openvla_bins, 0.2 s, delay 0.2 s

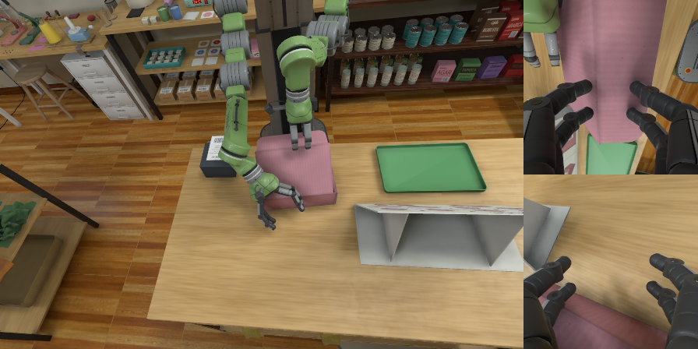R 75 122 836, 61 75 25, -79 55 26, 90, tips 18 -53 147, 18 53 147, -18 53 147, -18 -53 147. L 115 -106 815, 14 65 75, -1 -75 66, 42, tips 19 29 147, 18 -29 146, -18 -29 146, -18 28 147. Base. Camera 829, -14 -54 -83

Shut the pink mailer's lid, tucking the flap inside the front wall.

128 128 128 128 128 128 182 128 128 128 128 128 128 128 128 128 128 128 128 130 132 135 117 129 129 85 128 128 128 128 128 128 128 128 128 128 128 128 128 128 128
